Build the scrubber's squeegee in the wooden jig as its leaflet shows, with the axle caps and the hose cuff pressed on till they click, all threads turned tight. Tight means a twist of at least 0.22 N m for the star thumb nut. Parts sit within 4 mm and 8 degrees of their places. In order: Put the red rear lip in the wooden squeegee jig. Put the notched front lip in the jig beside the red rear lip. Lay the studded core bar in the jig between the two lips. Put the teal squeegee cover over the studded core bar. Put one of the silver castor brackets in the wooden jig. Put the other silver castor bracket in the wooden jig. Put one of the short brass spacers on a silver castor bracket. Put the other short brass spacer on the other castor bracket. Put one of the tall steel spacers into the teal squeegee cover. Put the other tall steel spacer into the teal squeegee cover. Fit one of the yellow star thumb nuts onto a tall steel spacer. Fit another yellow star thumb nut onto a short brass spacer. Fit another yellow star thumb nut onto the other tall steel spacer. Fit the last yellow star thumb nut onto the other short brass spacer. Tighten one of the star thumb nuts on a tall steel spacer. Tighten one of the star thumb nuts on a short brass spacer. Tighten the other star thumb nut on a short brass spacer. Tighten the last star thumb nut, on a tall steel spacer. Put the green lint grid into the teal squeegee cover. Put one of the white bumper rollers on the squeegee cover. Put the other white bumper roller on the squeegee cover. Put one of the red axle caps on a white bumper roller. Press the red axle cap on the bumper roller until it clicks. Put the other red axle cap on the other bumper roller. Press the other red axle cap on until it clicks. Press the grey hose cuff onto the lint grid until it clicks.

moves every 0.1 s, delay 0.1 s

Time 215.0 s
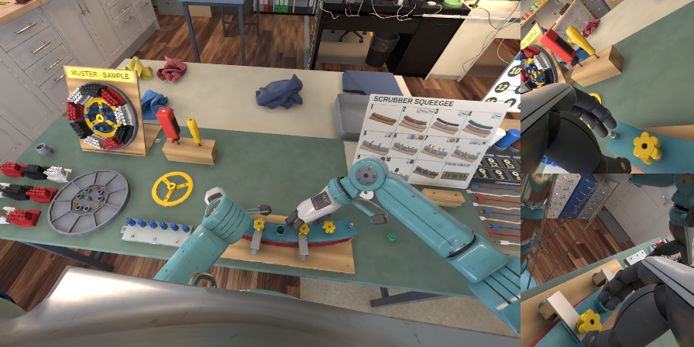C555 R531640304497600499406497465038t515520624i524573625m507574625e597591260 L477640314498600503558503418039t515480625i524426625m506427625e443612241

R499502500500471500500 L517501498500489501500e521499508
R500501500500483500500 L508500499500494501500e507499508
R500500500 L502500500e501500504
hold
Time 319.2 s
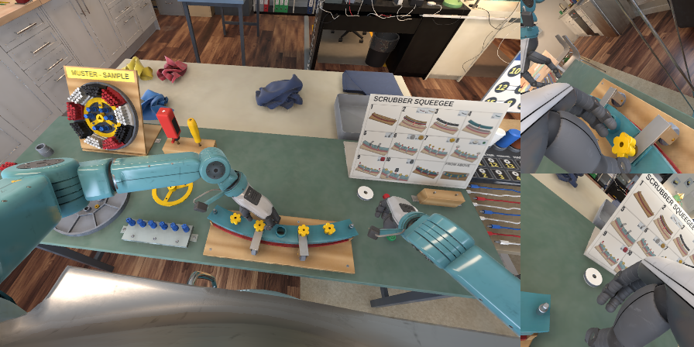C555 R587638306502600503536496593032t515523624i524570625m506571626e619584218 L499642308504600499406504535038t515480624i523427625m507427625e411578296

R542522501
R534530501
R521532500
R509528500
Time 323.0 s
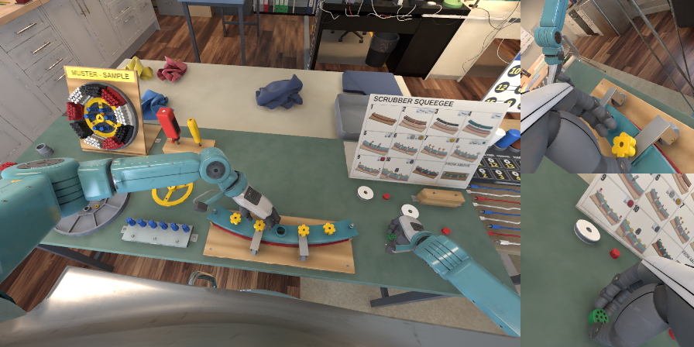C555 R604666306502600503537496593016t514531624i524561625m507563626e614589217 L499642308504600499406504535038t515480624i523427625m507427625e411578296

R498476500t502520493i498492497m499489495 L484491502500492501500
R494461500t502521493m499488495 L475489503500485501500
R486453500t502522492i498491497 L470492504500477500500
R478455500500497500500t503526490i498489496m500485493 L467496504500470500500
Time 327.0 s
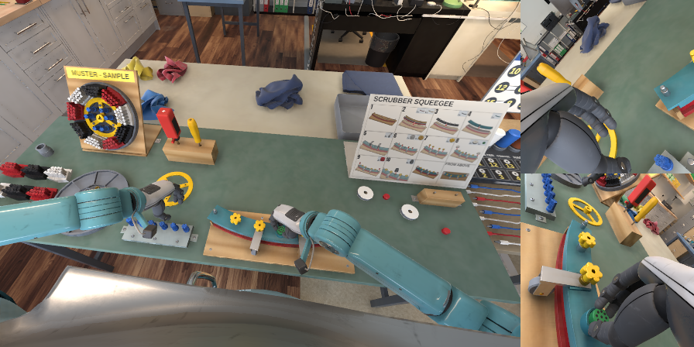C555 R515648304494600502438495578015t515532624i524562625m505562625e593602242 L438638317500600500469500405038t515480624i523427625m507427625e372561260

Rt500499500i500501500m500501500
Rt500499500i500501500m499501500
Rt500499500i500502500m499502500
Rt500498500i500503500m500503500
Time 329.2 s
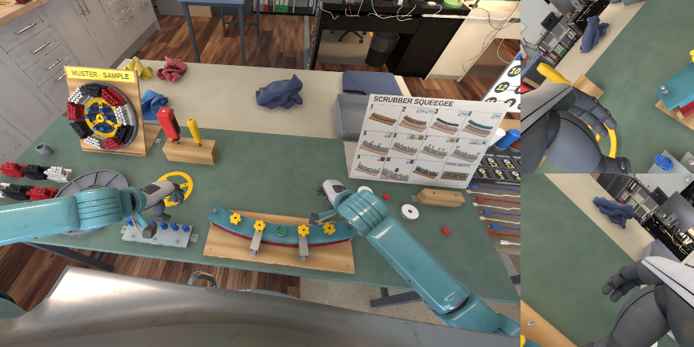C555 R552643323498600503521497598070t515504624i524589625m507589625e591603239 L438638317500600500469500405038t515480624i523427625m507427625e372561260

R548507526499534498500
R548506526499534499500
R548506525499535500500
R546507525499536500500
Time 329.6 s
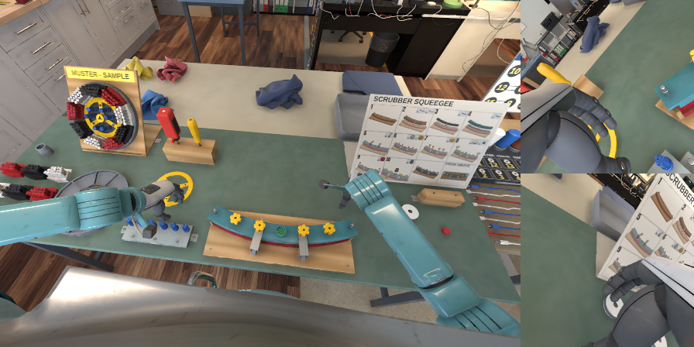C555 R572646334499600502565499576070t515504624i524589625m507589625e585604247 L438638317500600500469500405038t515480624i523427625m507427625e372561260

R542508523499537499500
R538509521499534499500
R534511519500528500500
R527515515500516500500
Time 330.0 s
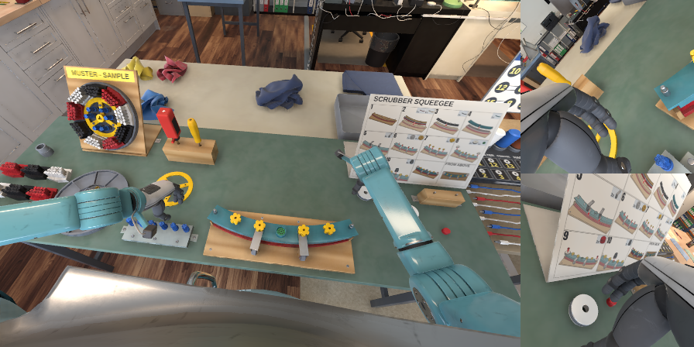C555 R589650343500600500593500536070t515504624i524589625m507589625e578600261 L438638317500600500469500405038t515480624i523427625m507427625e372561260

R520517511500506499500
R511512506
R504504502
hold
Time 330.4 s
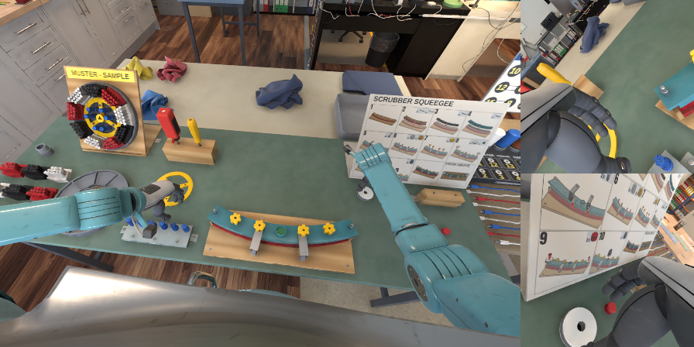C555 R595654346500600500595500531070t515504624i524589625m507589625e577598265 L438638317500600500469500405038t515480624i523427625m507427625e372561260

hold
R499512501
R498523502
R498527502
R500524500
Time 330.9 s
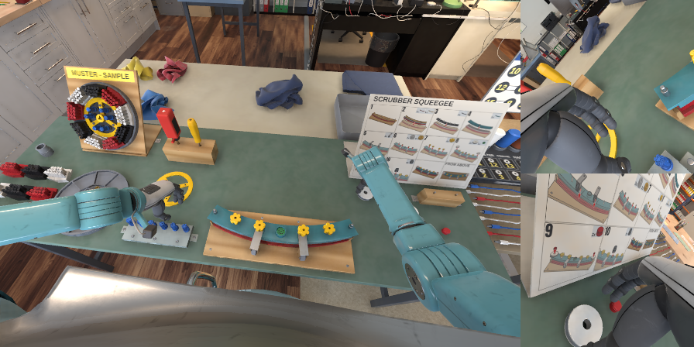C555 R595661347500600500595500532070t515504624i524589625m507589625e575597267 L438638317500600500469500405038t515480624i523427625m507427625e372561260

R500515499
hold
hold
Rt500503500i500496500m500497500
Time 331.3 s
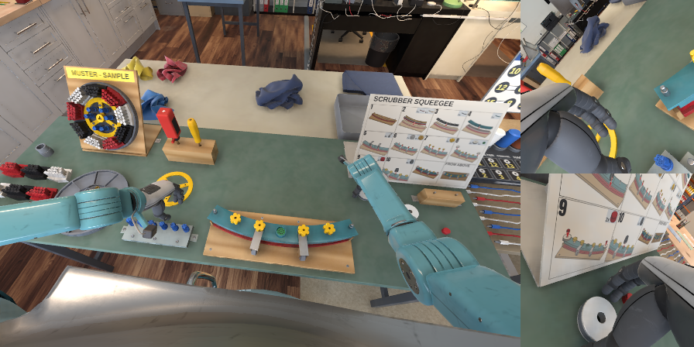C555 R594666346500600500595500532070t515504624i524589625m507589625e574597268 L438638317500600500469500405038t515480624i523427625m507427625e372561260

Rt500508500i500491500m500492500
Rt500512500i500487500m500488500
Rt500511500i500487500m500488500
Rt500510500i500495500m500495500
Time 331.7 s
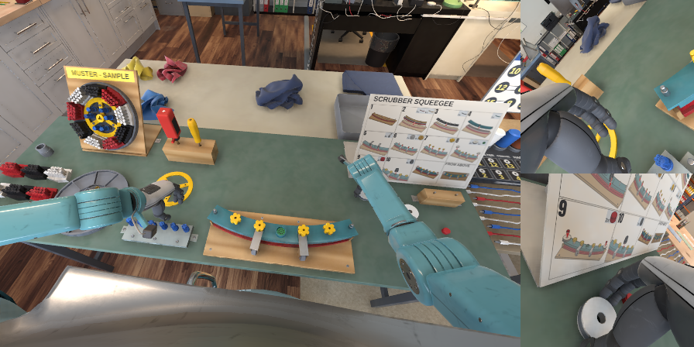C555 R595666346500600500595500532049t515514625i524577625m506578625e574597268 L438638317500600500469500405038t515480624i523427625m507427625e372561260

Rt500499500i500501500m500500499
Rt501508499i499497500m500497499
Rt501516497i499492499m500492498
Rt502522496i499489499m500489498
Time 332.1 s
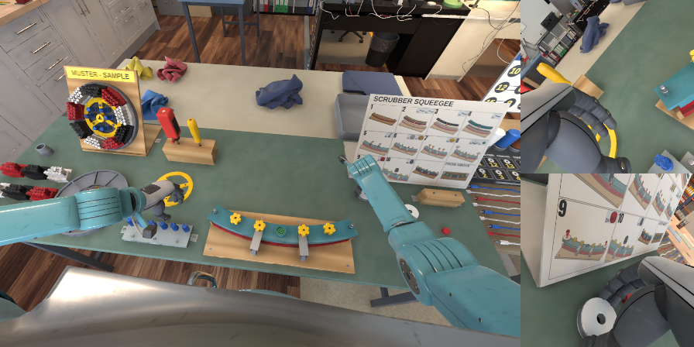C555 R595666346500600500595500532047t515516624i524577625m507578625e574597268 L438638317500600500469500405038t515480624i523427625m507427625e372561260

Rt501520496i499489498
Rt501522496i499487498m499487497
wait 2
R497485501e506501497
R492470501500499500500
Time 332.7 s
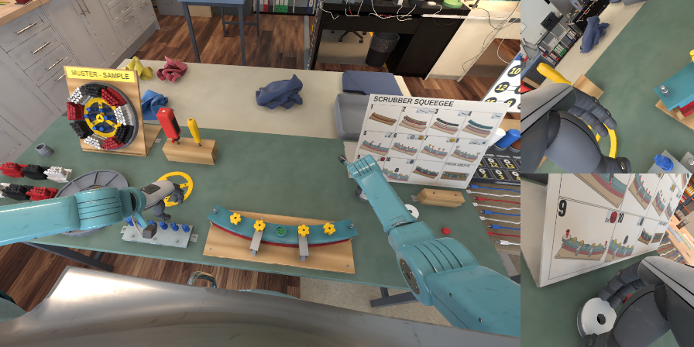C555 R594665346500600500595500531045t515516624i524575625m506577625e575597267 L438638317500600500469500405038t515480624i523427625m507427625e372561260

R479464500500496500500
R466467500500492500500
R455474501499482500500
R449482501499474500500
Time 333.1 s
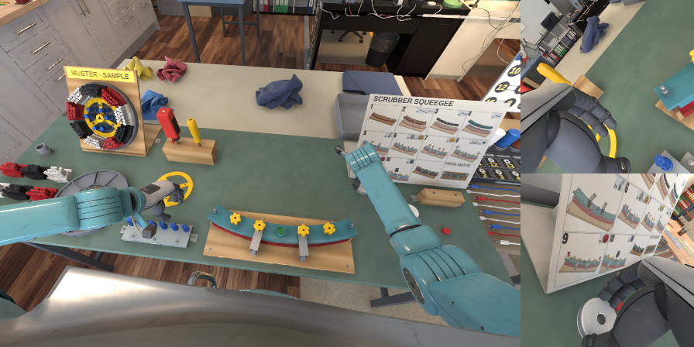C555 R584651347501600501592499540045t515516624i524575625m506577625e574599263 L438638317500600500469500405038t515480624i523427625m507427625e372561260

R446489501500473500500
R445493501500475501500e493503497
R445495501499477501500e492501501
R445496500499478500500e489501502 L500500500
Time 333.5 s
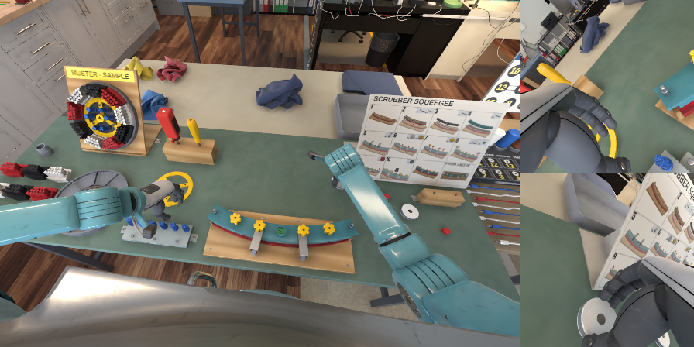C555 R561646347500600500570499572045t515516624i524575625m506577625e571601261 L438638317500600500469500405038t515480624i523427625m507427625e372561260

R445496498500478500500e488501501
R445496496500478501500
R446496493500478501500
R446496491500477501500
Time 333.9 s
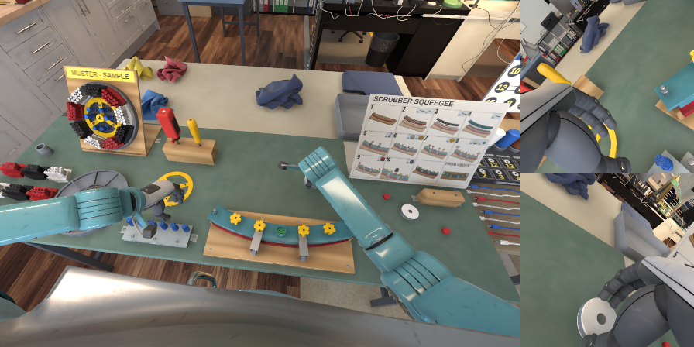C555 R537644346501600500543500590045t515516624i524575625m506577625e566602262 L438638317500600500469500405038t515480624i523427625m507427625e372561260

R447496489500477500500
R447496487500477500500
R447496485500477501500
R447496484500476501500e490498504
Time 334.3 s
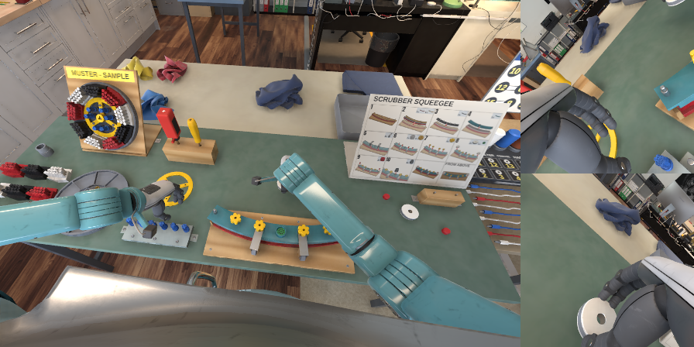C555 R514643341501600500510500600045t515516624i524575625m506577625e560602262 L438638317500600500469500405038t515480624i523427625m507427625e372561260

R449496482500477500500e491496507
R449496480500477500500e494492513
R449496478499477501500e498486520
R450496478499478501500e497481526
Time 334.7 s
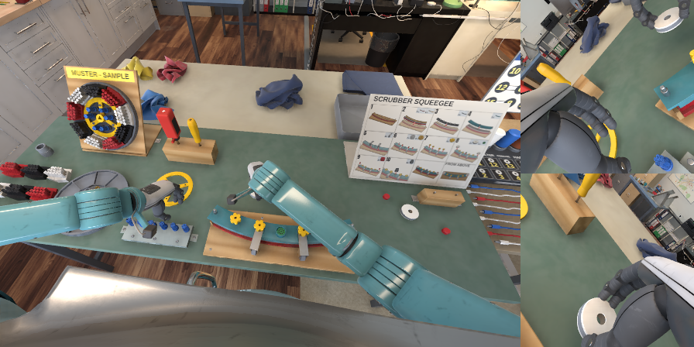C555 R492641333501600501475499597045t515516624i524575625m506577625e557598267 L438638317500600500469500405038t515480624i523427625m507427625e372561260

R450496478499478501500e493478528
R452496478499478500500e488476527
R459496481500481500500t500523495m501488497e486476524
R468497486500486501500e487479519
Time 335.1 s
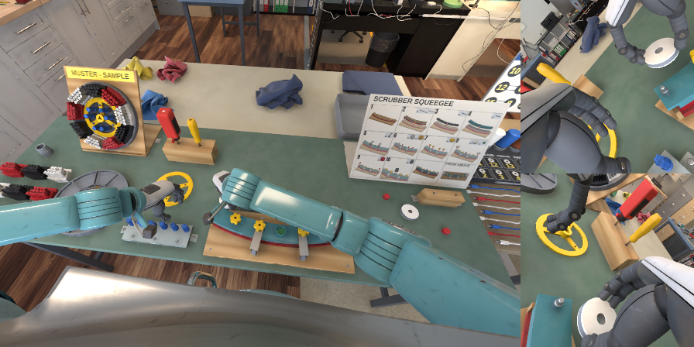C555 R471640323501600501446500584045t515516624i524575625m506577625e552589278 L438638317500600500469500405038t515480624i523427625m507427625e372561260

R482498492499492501500e492487511
hold
hold
hold
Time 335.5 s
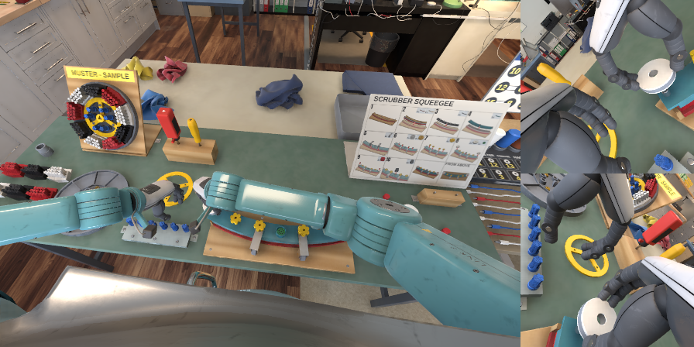C555 R465639320501600500437500578045t514515624i524575625m507577625e550585281 L438638317500600500469500405038t515480624i523427625m507427625e372561260

hold
R500509501
R500517502t503523495m499488497
R499518501
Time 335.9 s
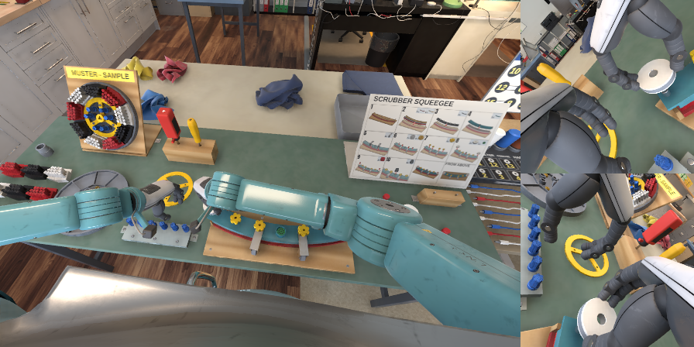C555 R465641320500600500438500578045t514515624i524575625m507577625e550586280 L438638317500600500469500405038t515480624i523427625m507427625e372561260

R500515501
R500513500
R500512500
R500507500
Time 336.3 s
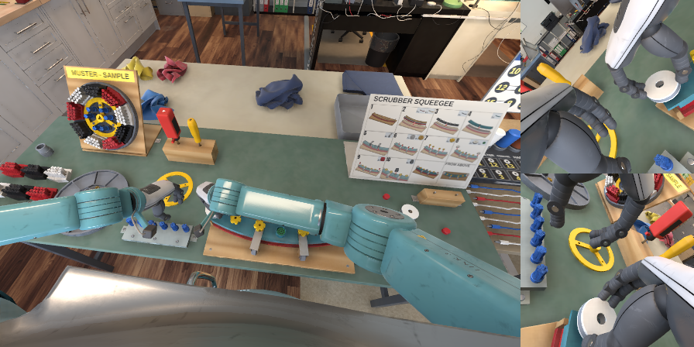C555 R465648321500600500438500578045t515516624i524575625m507577625e548588278 L438638317500600500469500405038t515480624i523427625m507427625e372561260

R500502500
hold
hold
R500504500
R500508500t502518497i498491498m500491498
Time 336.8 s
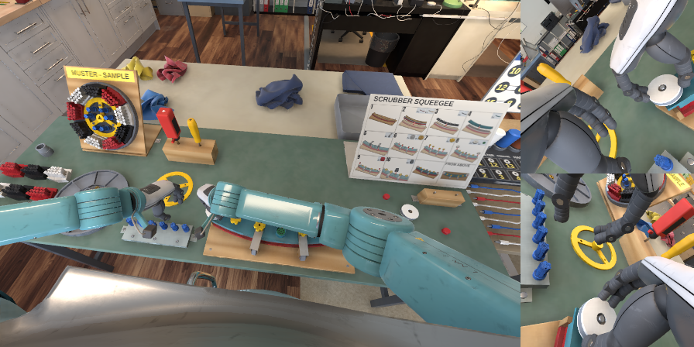C555 R465649321500600500438500578045t515516624i524575625m507577625e548588278 L438638317500600500469500405038t515480624i523427625m507427625e372561260

R500506500t500506500i499497500m500497500
Rt500499500i500501500m500501500
Rt500499500m500501500
Rt500499500i500502500m500502500
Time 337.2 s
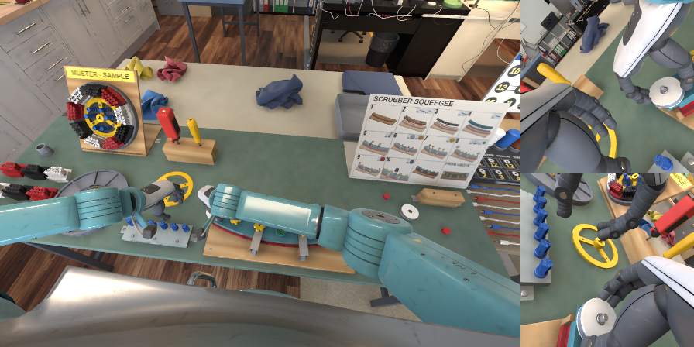C555 R465651321500600500438500578049t515513624i524577626m507578625e548589277 L438638317500600500469500405038t515480624i523427625m507427625e372561260

Rt500498500i500502500m500502500
Rt500496500i500504500m500504500
Rm500503500
Rt500499500i500503500
Rt500501500
Rt500502500
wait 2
R501485500
R506471500t500498500i500503500m500503500
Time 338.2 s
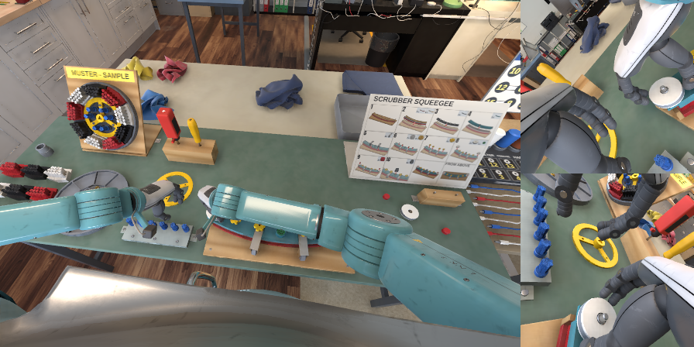C555 R465651321500600500438500578055t515511624i524581626m507582625e548588278 L438638317500600500469500405038t515480624i523427625m507427625e372561260

R523470501500502500500t500493500i500508500m500508500e528493510
R541478502500504500500e542496507
R551486503500506500500e548499501
R554493502499508500500e548501495
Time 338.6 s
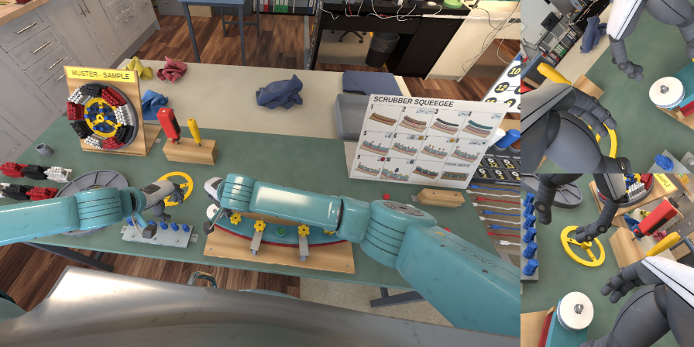C555 R477639321500600501441499581068t515505625i524589626m507589625e564587280 L438638317500600500469500405038t515480624i523427625m507427625e372561260

R555497502499508500500e547500491
R555499502500508499500e546499489
R555500502500507499500e544497487
R555501502499507500500e543494485
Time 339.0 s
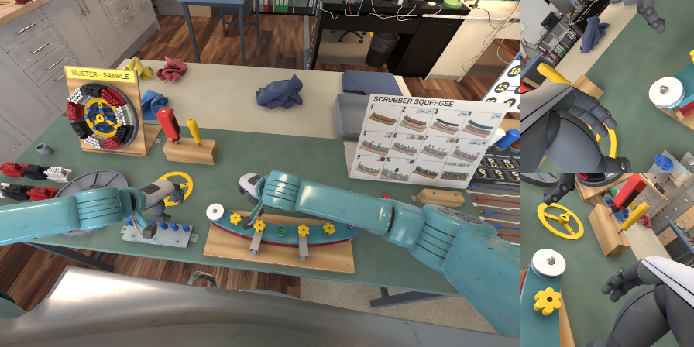C555 R500638322500600501450499587070t515505625i524589626m507590625e584586276 L438638317500600500469500405038t515480624i523427625m507427625e372561260

R555500503499507500500
R555500503500507500500
R555501502500507499500
R555501502500507499500
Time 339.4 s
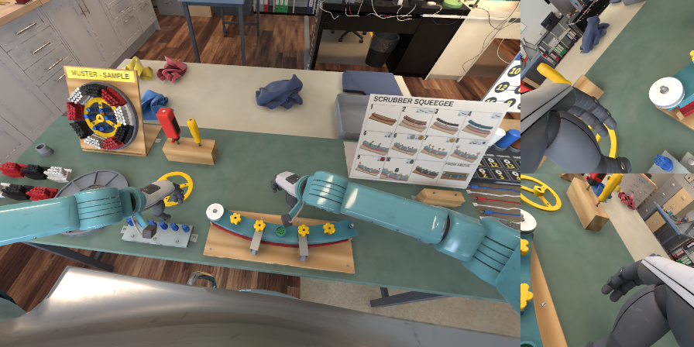C555 R524638323500600500460499592070t515505625i524589626m507590625e601583267 L438638317500600500469500405038t515480624i523427625m507427625e372561260

R554500503500506500500e534483480
R554500503500506500500
R555500502500507500500
R555500502500507500500
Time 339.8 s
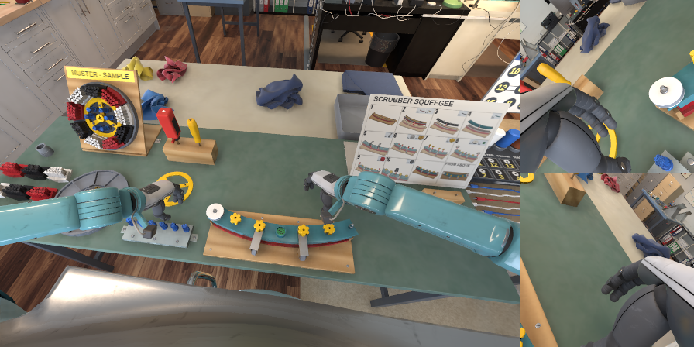C555 R547638324500600501469500595070t515505625i524589626m507590625e615576258 L438638317500600500469500405038t515480624i523427625m507427625e372561260

R555500503500507500500
R555501502499507500500
R555500502499507500500
R555500502500507500500e516480483
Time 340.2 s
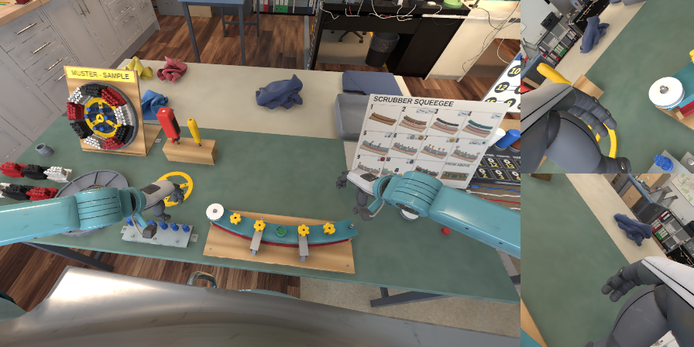C555 R570638325500600500479500598070t515505625i524589626m507590625e624568248 L438638317500600500469500405038t515480624i523427625m507427625e372561260

R555500503500507500500e514480485
R555500503500507499500
R554500502500507499500
R554502502500507500500
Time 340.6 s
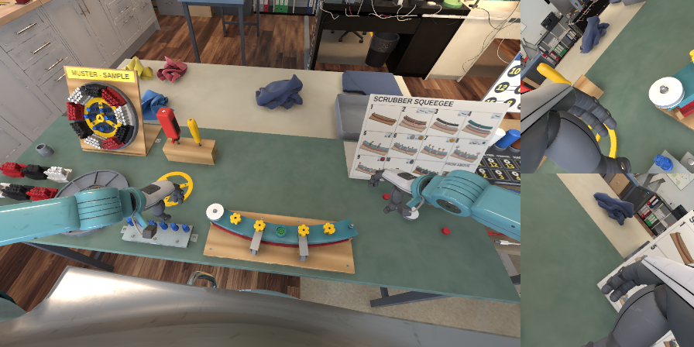C555 R594638326500600500489500599070t515505625i524589626m507590625e629561242 L438638317500600500469500405038t515480624i523427625m507427625e372561260

R554506502500508500500
R553511502500508500500
R549520502500507500500
R542529502
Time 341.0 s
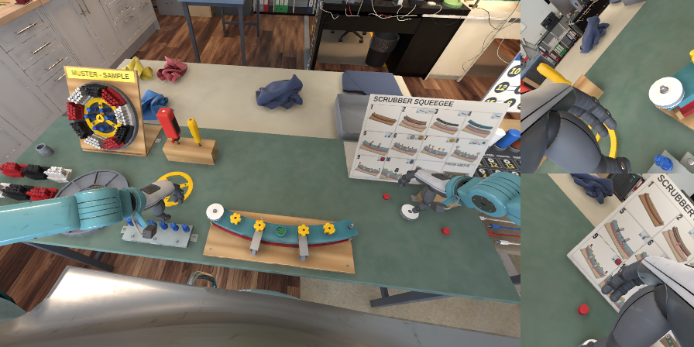C555 R617641327500600500500500600070t515505625i524589626m507590625e630559241 L438638317500600500469500405038t515480624i523427625m507427625e372561260

R527533501500502499500
R514530501
R504519500
hold
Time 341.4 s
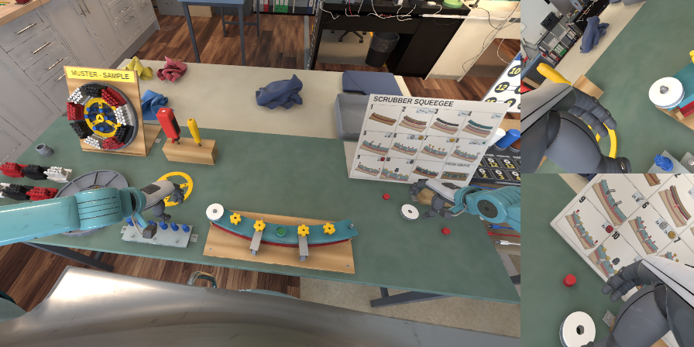C555 R627654327500600500503500600070t515504625i524589626m507590625e627565245 L438638317500600500469500405038t515480624i523427625m507427625e372561260

hold
hold
hold
Re499506496
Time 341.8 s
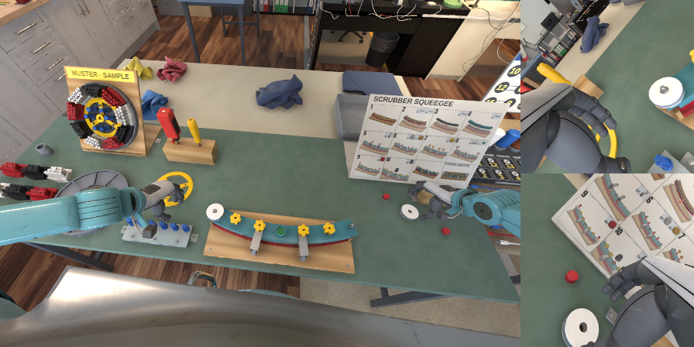C555 R627655328500600500503500600070t515504625i524589626m507590625e627565245 L438638317500600500469500405038t515480624i523427625m507427625e372561260

Re497512492
Re496515491
Re495515491
Re493517491
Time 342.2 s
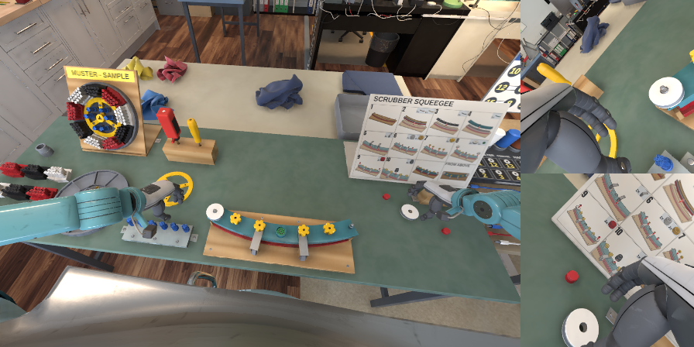C555 R627654327500600500503500600070t515504625i524589626m507590625e625570241 L438638317500600500469500405038t515480624i523427625m507427625e372561260

Re492517491
Re491518492
Re490519493
Re488520493
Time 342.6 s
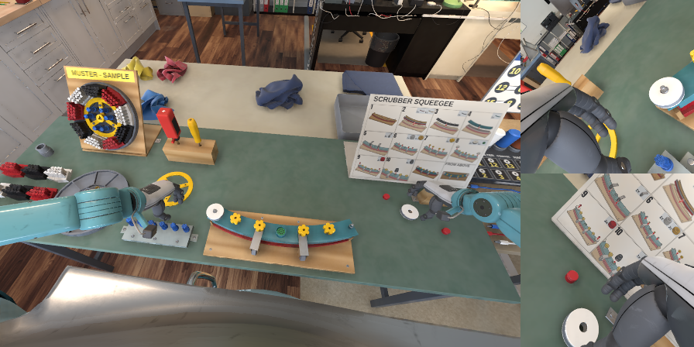C555 R627654327500600500503500600070t515504625i524589626m507590625e622578238 L438638317500600500469500405038t515480624i523427625m507427625e372561260

Re486521494
Re484521495
Re482521497
Re480521499
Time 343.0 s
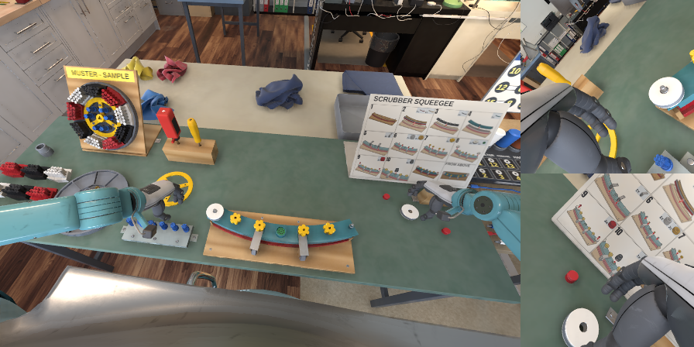C555 R627654327500600500503500600070t515504625i524589626m507590625e615587236 L438638317500600500469500405038t515480624i523427625m507427625e372561260

Re478521501
Re477521503
Re476520505
Re474518507
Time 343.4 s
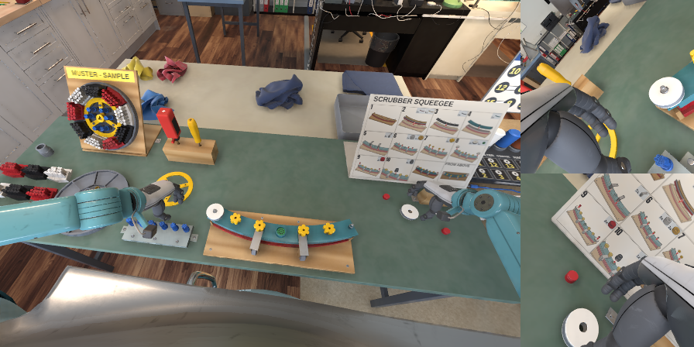C555 R627654327500600500503500600070t515504625i524589626m507590625e605596236 L438638317500600500469500405038t515480624i523427625m507427625e372561260

Re473516510
Re474513511
R500501500500500500500
hold
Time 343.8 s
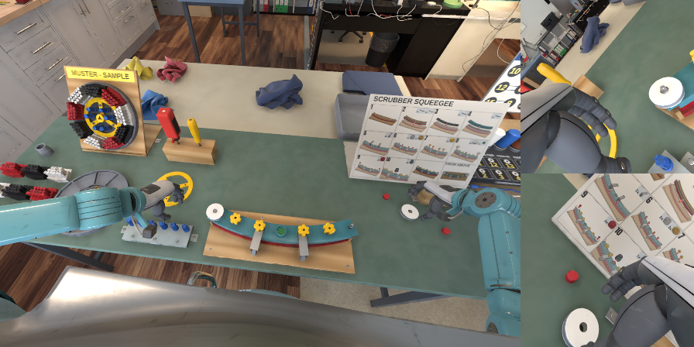C555 R627655327500600500503500600070t515504625i524589626m507590625e596601240 L438638317500600500469500405038t515480624i523427625m507427625e372561260

hold
hold
hold
R500511501
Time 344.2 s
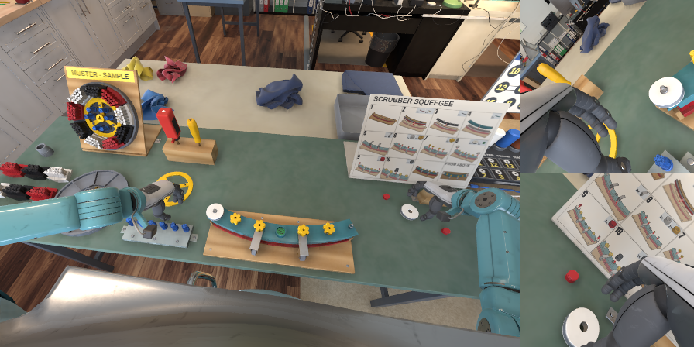C555 R627655327500600500503500600070t515504625i524589626m507590625e596601240 L438638317500600500469500405038t515480624i523427625m507427625e372561260

R501522501
R500526500
R500523500
R500515500
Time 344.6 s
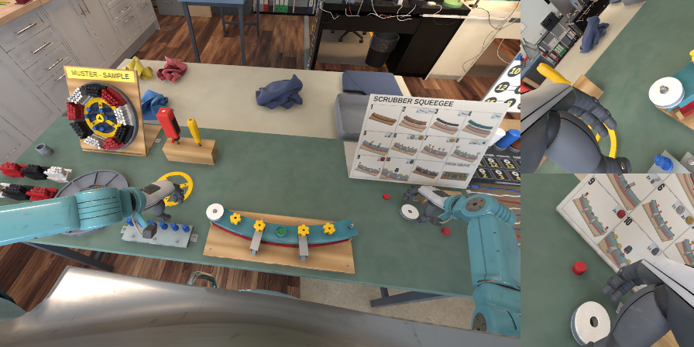C555 R627664328500600500503500600070t515504625i524589626m507590625e595601243 L438638317500600500469500405038t515480624i523427625m507427625e372561260

R500505500
hold
Rt500503500i500498500m500497500
Rt500508500i500492500m500492500
Rt500512500i500489500m500488500
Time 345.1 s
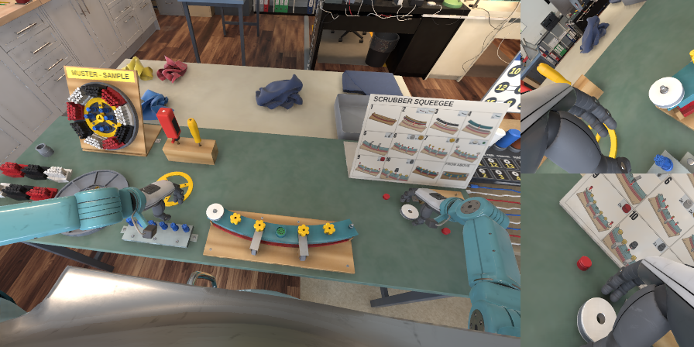C555 R627666328500600500503500600067t515506625i524588626m507588625e595601243 L438638317500600500469500405038t515480624i523427625m507427625e372561260

Rt500511500i500489500m500488500
Rt500510500m500495500
Rt500497500i500494500m499500500
Rt500502499i499498499m500497499
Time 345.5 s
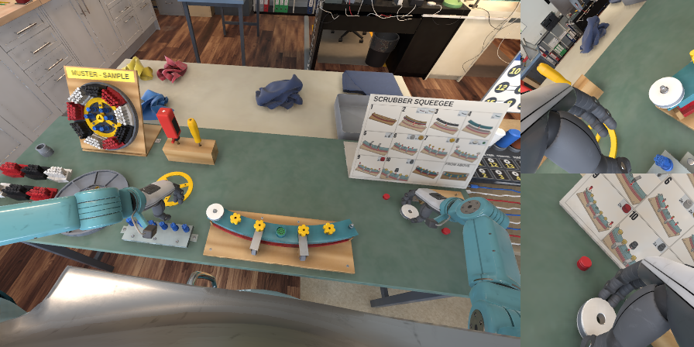C555 R627666328500600500503500600048t515515625i524577626m507579626e595601243 L438638317500600500469500405038t515480624i523427625m507427625e372561260

Rt501512498i499494499m500492498
Rt502523496i499492498m500489497
Rt501523496i499491498
Rt501523495i499489498m499487497
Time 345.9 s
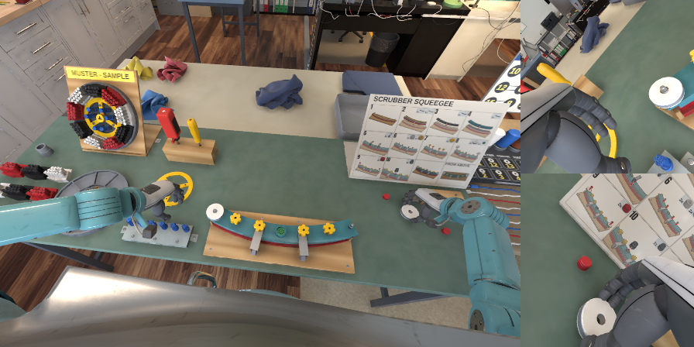C555 R627666328500600500503500600046t516515624i524576625m507577625e595601243 L438638317500600500469500405038t515480624i523427625m507427625e372561260

Rt501523496
hold
hold
hold
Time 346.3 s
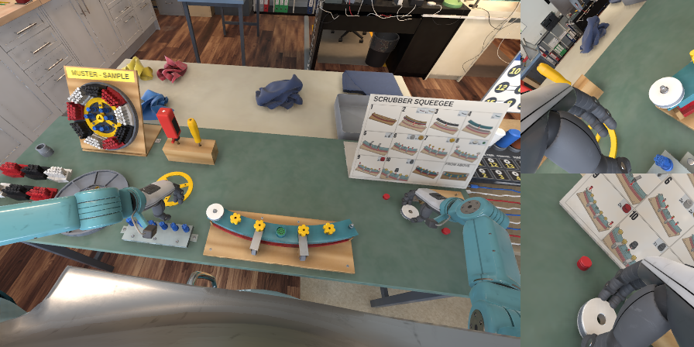C555 R627666328500600500503500600045t516515624i524575625m506577625e595601243 L438638317500600500469500405038t515480624i523427625m507427625e372561260

R498485499e498503495
R493470498
R481463494
R469464490
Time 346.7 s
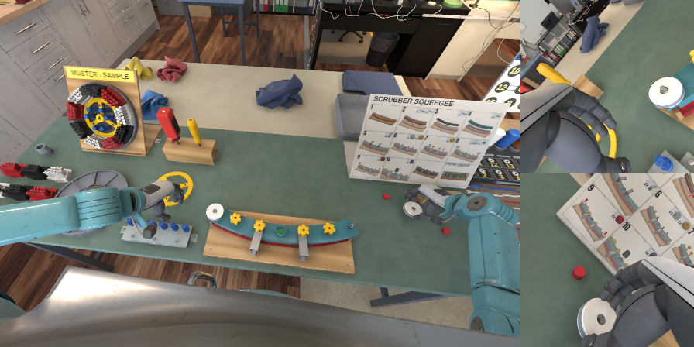C555 R623655327500600500503500600045t516516624i524575625m506577625e594603238 L438638317500600500469500405038t515480624i523427625m507427625e372561260

R459470487
R453477485
R449484484
R448489484e472511482
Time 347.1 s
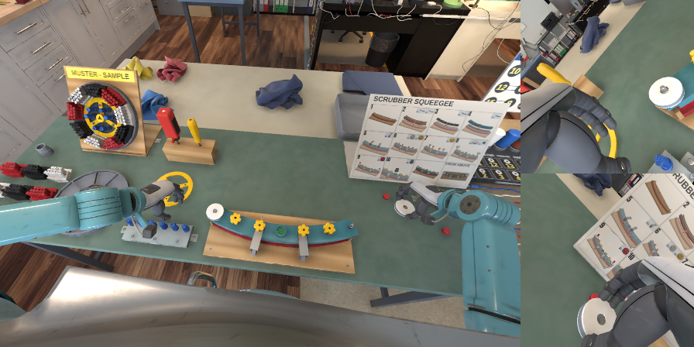C555 R604645320501600501503499600045t516516624i524575625m506577625e586607228 L438638317500600500469500405038t515480624i523427625m507427625e372561260

R448491484
R448491484e478506482
R448492484e488502481
R450493484e495500482
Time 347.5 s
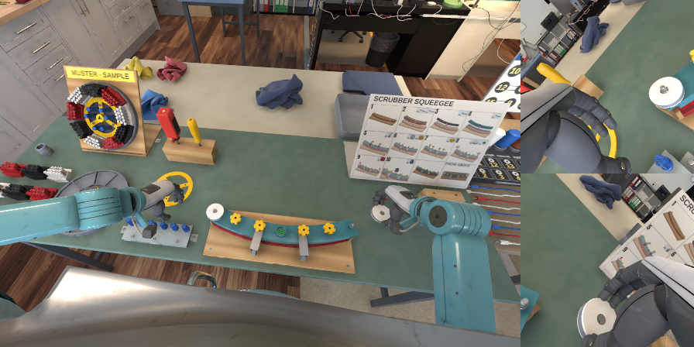C555 R582641314501600500503499600045t516516624i524575625m506577625e576610220 L438638317500600500469500405038t515480624i523427625m507427625e372561260

R456494486e494500487
R466495490e495500492
R481497495e499500497
R494499498
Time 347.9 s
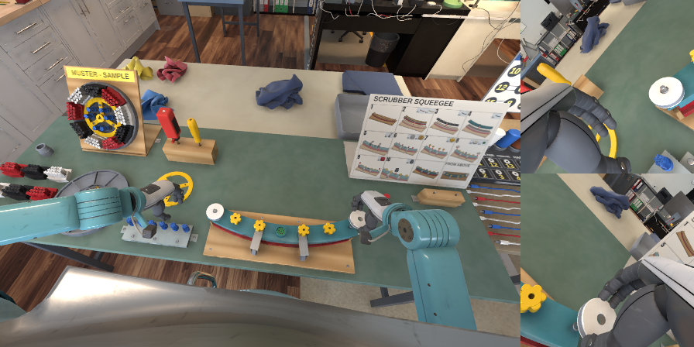C555 R568638309500600500503500600045t516516624i524575625m506577625e575610216 L438638317500600500469500405038t515480624i523427625m507427625e372561260

hold
Rt500523496
R500501500
R499507500
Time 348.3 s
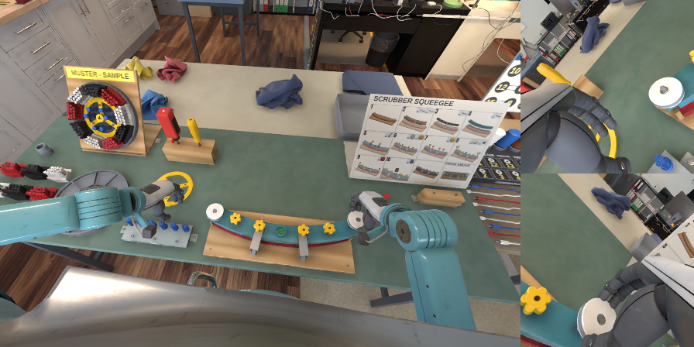C555 R568638309500600500503500600045t515515624i524575625m506577625e575610216 L438638317500600500469500405038t515480624i523427625m507427625e372561260

R499514500
R499515500
R499513500
R500510500
